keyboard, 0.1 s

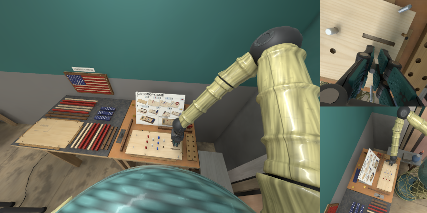R 115 762 361, 0 100 0, 99 0 -11, 10. Base. Camera 1683, 0 72 69, 100 0 0

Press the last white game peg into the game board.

> a20 f1 x10
